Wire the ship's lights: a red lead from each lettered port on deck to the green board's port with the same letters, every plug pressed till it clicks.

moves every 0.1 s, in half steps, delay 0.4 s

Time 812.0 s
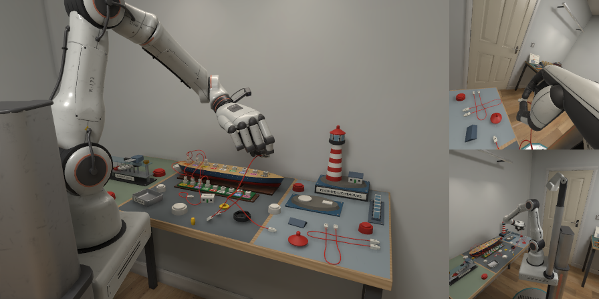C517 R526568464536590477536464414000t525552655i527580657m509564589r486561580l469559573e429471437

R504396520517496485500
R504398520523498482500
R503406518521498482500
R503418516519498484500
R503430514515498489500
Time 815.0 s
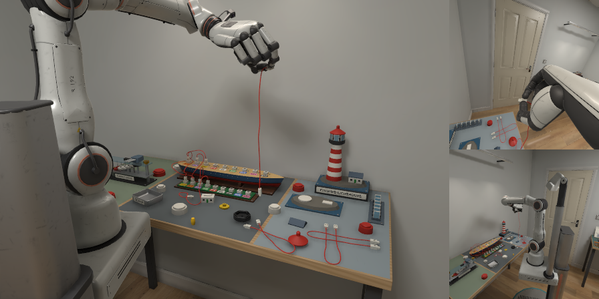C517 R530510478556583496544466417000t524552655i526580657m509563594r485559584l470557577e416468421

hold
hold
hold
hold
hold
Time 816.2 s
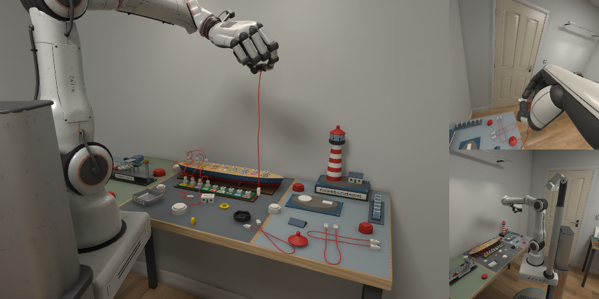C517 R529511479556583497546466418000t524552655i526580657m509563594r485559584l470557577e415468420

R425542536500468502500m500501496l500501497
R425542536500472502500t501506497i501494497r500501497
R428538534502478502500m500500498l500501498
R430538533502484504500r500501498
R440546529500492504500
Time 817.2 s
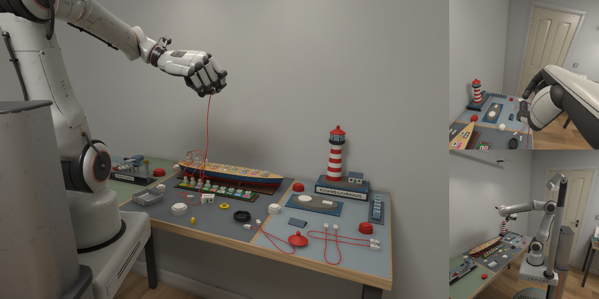C517 R491530498553582520575465443000t525552654i526580657m510564590r486561580l468560572e411470401

R548554520
R546562525
R536560527496500500500t501506497
R528558528492502503500
R529564532496506502500
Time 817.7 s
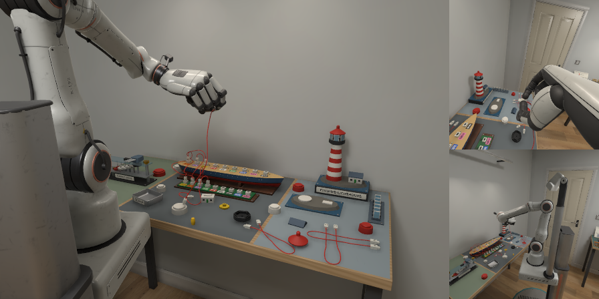C517 R493544502552583519575466443000t525552655i526580657m509564589r486561580l468560572e413469409

R533574536502508504500
R533580536510508503500
R533578534516506503500
R533578532522508504500
R531578532527510506500
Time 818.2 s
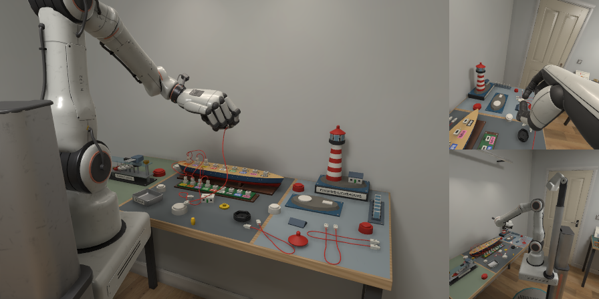C517 R503561510551585515574465443000t525552654i526580657m509564589r486561580l468560572e417468429

R528578530527510506500
R528580528527508506500
R530582530527510508500
R528582530523510508500
R526582526517508507500
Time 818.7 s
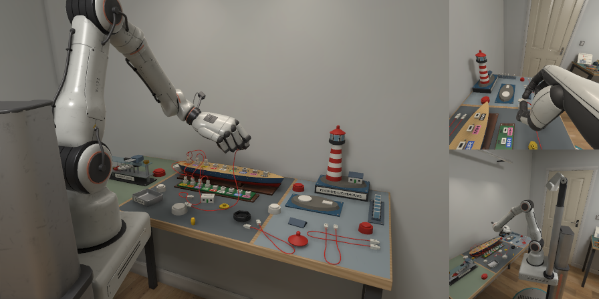C517 R512584520549584524570478432000t525552654i526580657m509564589r486561580l468560572e426474449

R522582522513506507500
R513574513506504506500
R504564506498502504500
R500548502496502504500
R500532500496500502500
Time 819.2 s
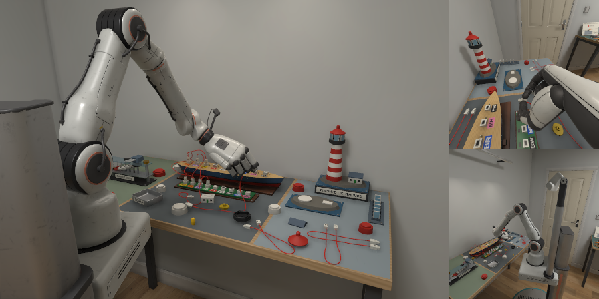C517 R520607529547581536564497423000t525552654i526580657m509564589r486561580l468560572e436483464

R500516498
Rt500504499i501495498
Rt500503499i501497498m500499502r500500501l501499501
Rm500499504r500499502l501499502
Rm500499504r500499503l501499503
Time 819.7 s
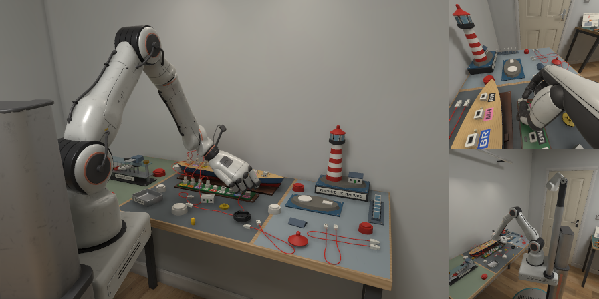C517 R522623531545582535562500421000t525552654i526580657m509564589r486561580l468560572e441492474

Rm500499503r500499503
R500502498
R502510500504500498500
R504516500506500494500
R502514498506500494500
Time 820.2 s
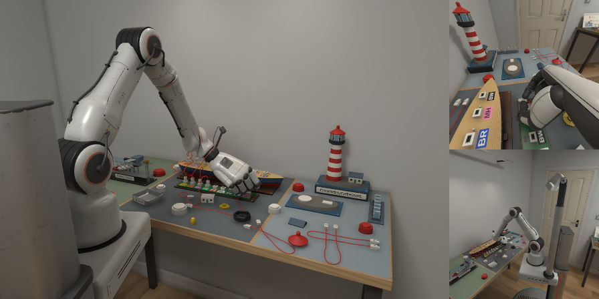C517 R522624531544582535562500422000t524552655i526580657m509563592r486560582l469558574e441492474

R498508498506500494500m500500501l501499501
R498504496507500491500
R498504496509500489500
R498504498507500491500
R498504498506500494500i500496499
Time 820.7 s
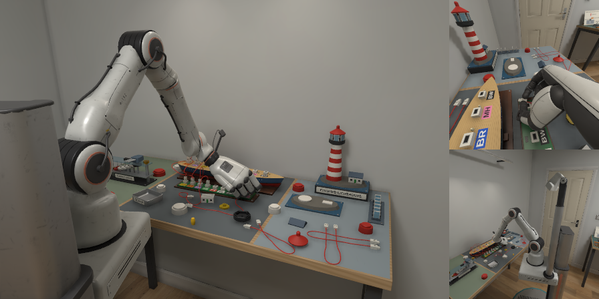C517 R522627531547580537562500422000t524552655i526580657m509563594r486559584l469558576e442494476

R498504498t500504498i500495498m500500499l500501499
Rm500501498r500501498l500501498
Rt500505498i501494497m500501497r499501497l500501498
Ri501493497m500501497r499501497l500501498
Rt500506498m500500497r500501497l500501498
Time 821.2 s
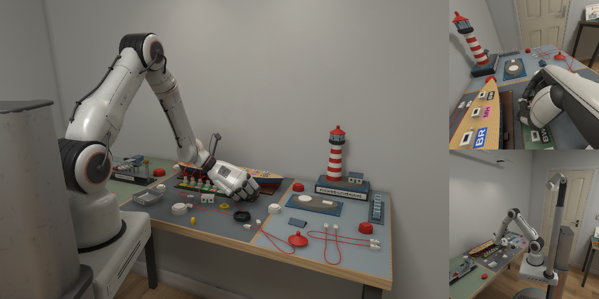C517 R523628531553573542562500422000t525552654i526580657m509562594r486559584l470557576e442496478

R498498496r500501498
R498496498500504500500m500500499
R500496500500516500500
R500496500500526500500t500505498
R500498502500530500500
R500498502498530502500t500506498
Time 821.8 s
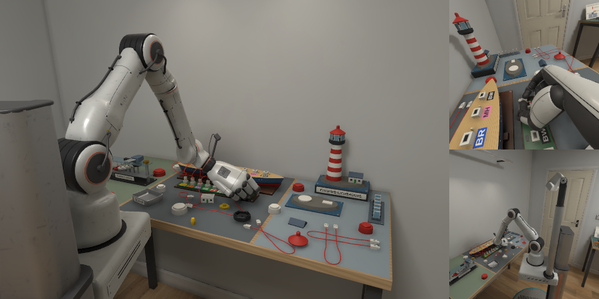C517 R522627531553573543562500422000t525552654i526580657m510563590r486561580l468559573e442496478

R500498502498530502500
R500500502500526500500t501506497
R500502500502516498500
R498504498
R498506498502500496500
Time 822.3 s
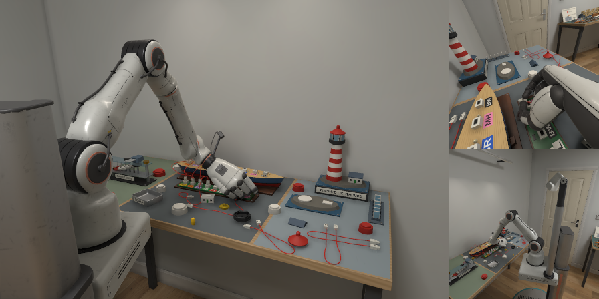C517 R523627531561574529543500410000t524552655i526580657m510564589r486561580l468559573e441500483

R498506498
R496508496502500498500t500506498
R496508496502500498500
R496508496
R496510496500500498500
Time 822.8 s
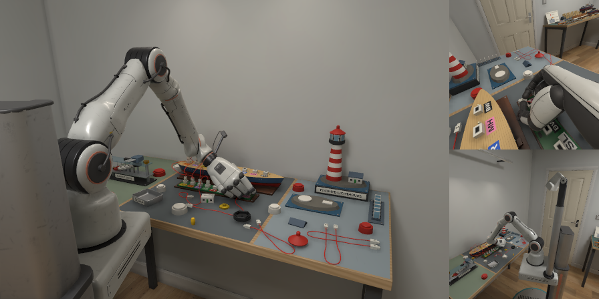C517 R523627531565572522532500405000t525552654i526580657m510564589r486561580l468559573e442505486

hold
hold
hold
hold
R498508496
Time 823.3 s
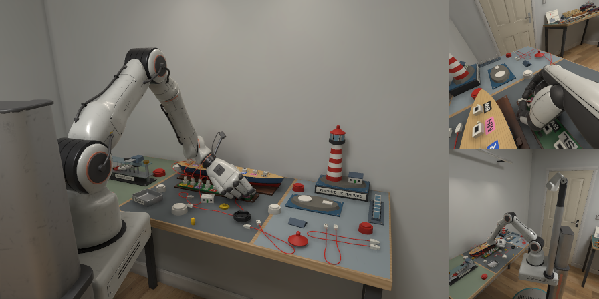C517 R523628531567571523532500405000t526552654i526580657m510564589r486561580l468559573e442505487

R498510496
hold
hold
R496512496
R496514496
R496514496
R498506498
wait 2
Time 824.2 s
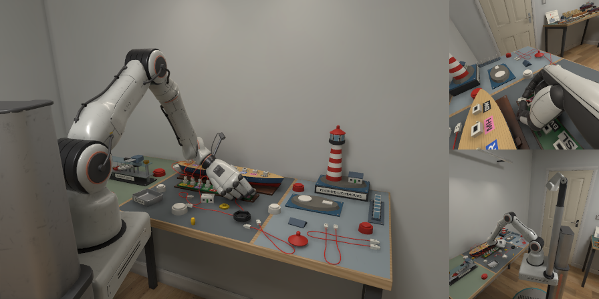C517 R522629531567571522532500405000t526552654i526580657m510564589r486561580l468559573e442506487

R498504498
R498500498
R498496498
R498492498
R498484496
R500478496t500505497i501494497
R500484498t500504498i501496498
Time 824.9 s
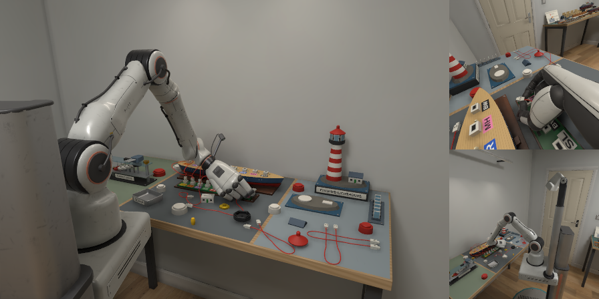C517 R522629531567571522532500405000t525552655i526580657m510564589r486561580l468559573e442506487

R500494498t500503499m500500502r500499502l501499502
Rm500499503r500499503
Rm500499504r500499503l501499503
hold
hold
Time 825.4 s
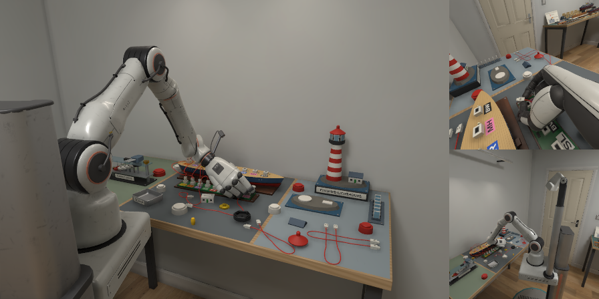C517 R522626530567571522532500405000t524552655i526580657m510564590r486561580l468559573e441504486

R498478498502498498500
R496456498504496498500
R490436501498484494500m500500501r500500501
R486432503487468489500
R482436503477456484500t501504498
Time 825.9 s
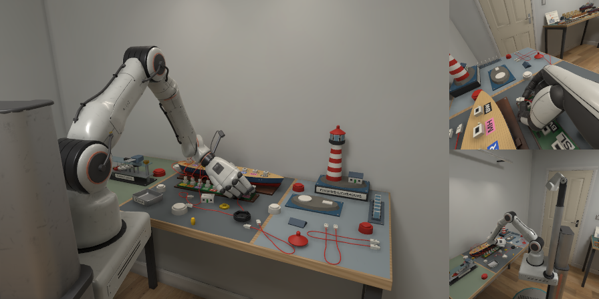C517 R522626530567571522532500405000t524551655i526580657m510563594r486559583l469558576e441504486

R480446504471448482500t501505498m500500499r500500499
R482454503469444482500i501495498m500501498r500500498l501500499
R482460503468444480500t501506497i501494497m500501497r500501497l501501498
R482466503468446480500m500501497r500501497l500501497
R482470505468446480500t501507497m500500497
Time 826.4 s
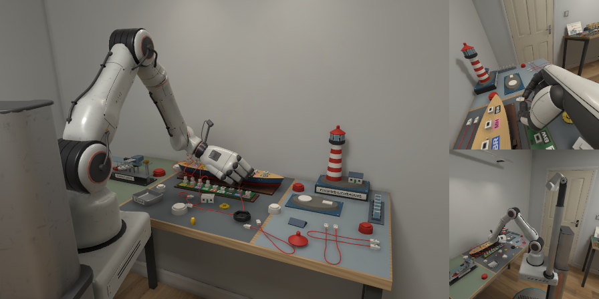C517 R519609532565568533556486418000t524551655i526580657m510563595r486559584l469558576e435493477

R484472505468446478500i501493497r499501498
R482474505468444476500
R481478508470444476500
R481482508470446476500
R479484508470446474500
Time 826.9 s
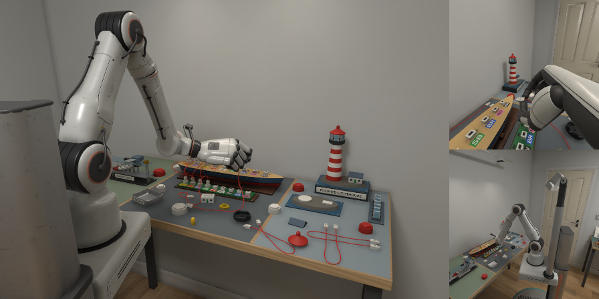C517 R514600534556570544583455467000t525552654i526580657m510564590r486560581l469559573e432483466

R479486508472446474500
R479490508474446472500
R479492508474446470500
R479496510476446470500
R481498510476448470500
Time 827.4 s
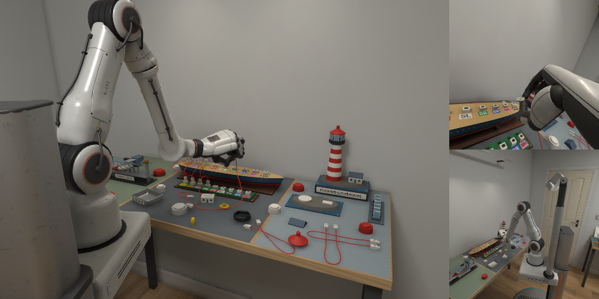C517 R508595538548573548572435526000t525552654i526580657m510563590r485561580l469559573e434478455

R481502510477448468500
R481506510479446465500
R481510510479448465500
R481512510479448465500
R481516508481448465500
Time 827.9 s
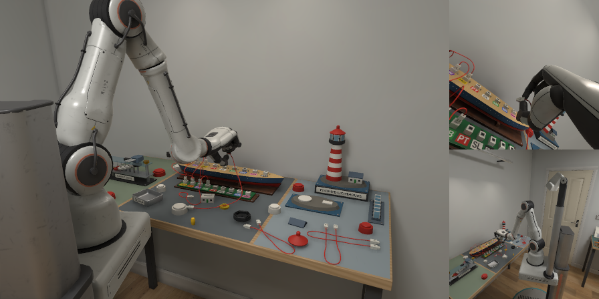C517 R501594541544573552527434570000t525552654i526580657m510563590r485561580l469559573e438475447

R483520507481446463500
R483524509481446463500
R483528509483446463500
R481536508483446465500
R483544509483448467500
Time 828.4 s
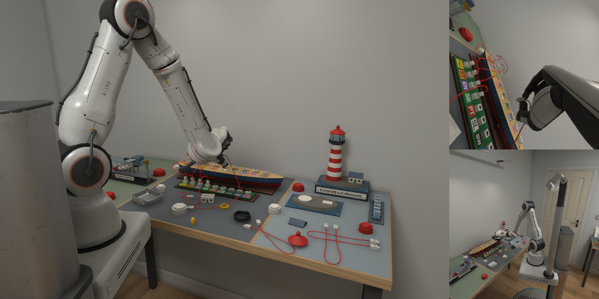C517 R495597544541569559467451581000t525552654i526580657m510563590r485561580l469559573e444477445

R485554509486456475500
R487562507487466485500
R490556505490480495500
R496542502494494502500
R498522500
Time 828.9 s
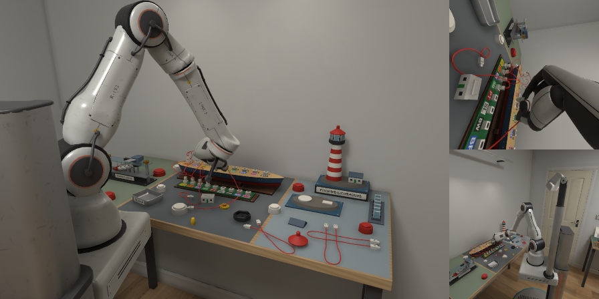C517 R489607547533567567419483557000t525552654i526580657m510563590r485561580l469559573e450481449

Rt500506498i501494497m500501499
Rt500504499i501496498m500501500
Rt500503499i501497498m500500502r500499501l501500501
R500500498m500499504r500499503l501499502
R502502498502498504500m500499504l501499503
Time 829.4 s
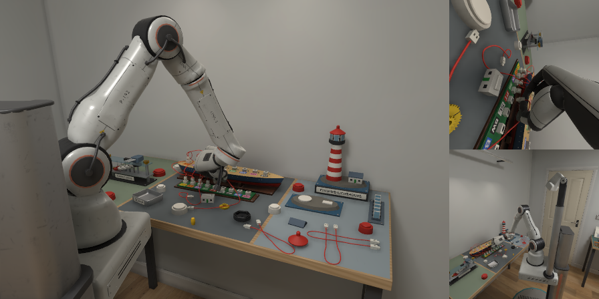C517 R487619548526570567412488547000t525552654i526580657m510563589r485561580l469559573e458488456

R502506498504496506500r500499502
R502508498506496506500
R504508500506496506500
R502508500506496506500m500499501r500500501l501500501
R502506500504496506500
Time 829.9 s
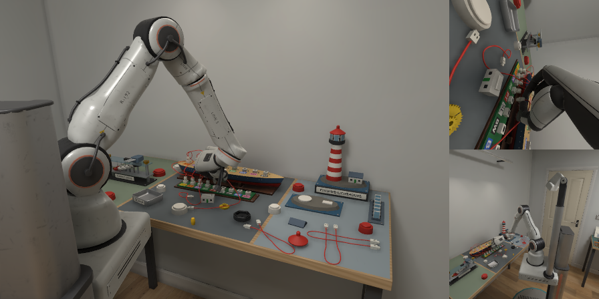C517 R487620548524570567412486546000t524551655i526580657m510563593r485560583l469558575e458489456

R500504500
R498504500
R498504498
R500502494
R500502498i500496498
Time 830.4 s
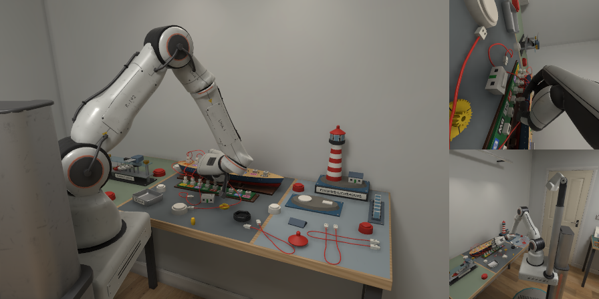C517 R487622548518567572412479542000t524551655i526580657m510562594r486559584l469558576e464493458

R498502502t500504498i500495498r500500499l501500499
Rt501505498m500501498r500501498l500500498
R500502498i501494498m500501497r500501497l500501497
Rt501506498i501494497m500501497r500501497
Ri501493497m500501497r500501497l500501498
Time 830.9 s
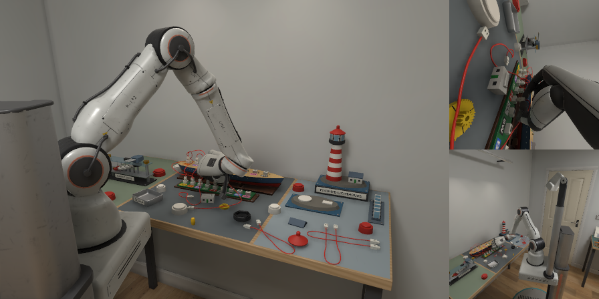C517 R487623548518567572412479542000t524552655i526580657m510562594r486559584l469558577e465494458

hold
hold
hold
R500500498
R502500498
hold
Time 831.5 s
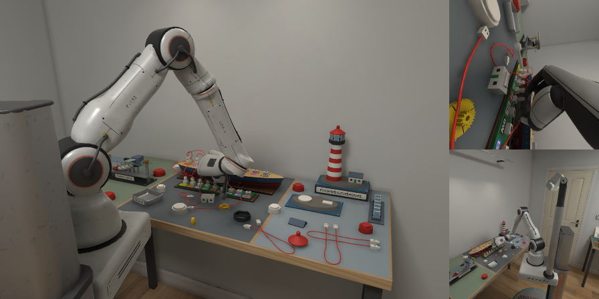C517 R487623548518567572412479542000t524552654i526580657m510564590r486561580l468559573e465494458

R500502498
R500504498
R500506500
R500506500
hold
hold
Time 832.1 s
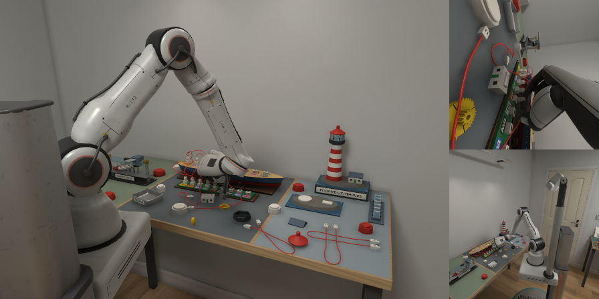C517 R488623548518567572412479542000t524552655i526580657m510564590r486561580l468559573e465494458

R498502500
R498500500
R500500500500500498500
R500498498500500496500
hold
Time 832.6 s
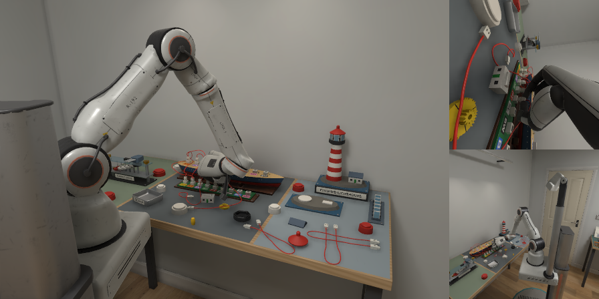C517 R488623548518567572412479542000t524552654i526580657m510564590r486561580l468559573e465495458

R500500500500500496500
R500502500t501505498i501495498
Ri501494498
R500504498t501506498i501494497
R500506498i501493497
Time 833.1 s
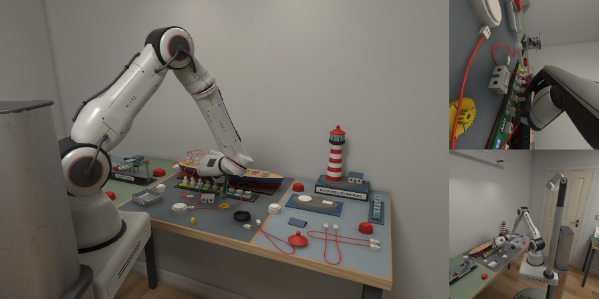C517 R488623548519567571411481542000t524552655i526580657m510564590r486561580l468559573e464494458

R498508500m500500499
hold
hold
R498506498
hold
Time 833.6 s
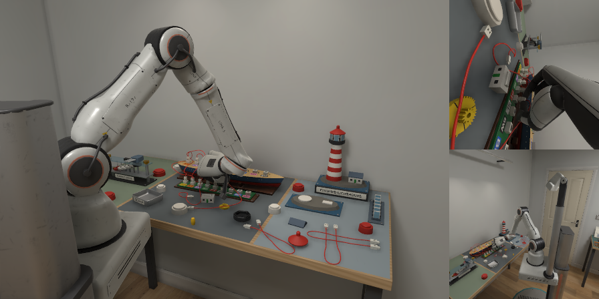C517 R488623548520567571411482542000t524552654i526580657m510564590r486561580l468559573e464494458

hold
Rt502509497i502491496m499500501
R498502498t503516492i503484491m499499503r500500502l501499502
Rt504525486i505476485
R500502500t504525486i505475484m500500501r499500500l501500500
